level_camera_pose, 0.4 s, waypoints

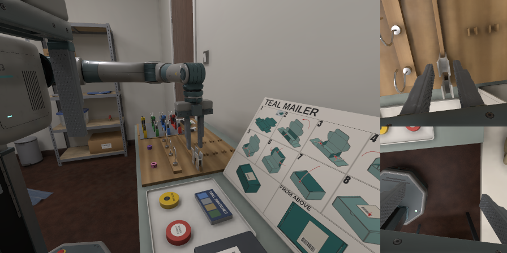R -166 76 186, 0 100 0, 6 0 -100, 128. L 10 264 632, 0 100 0, 96 0 29, 33. Base. Camera 352, -1 29 96, 100 3 0
R458519297500600500506500400128 L502566408500600500596500529033 B500500500

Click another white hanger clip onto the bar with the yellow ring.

L503571408500600500595500530033
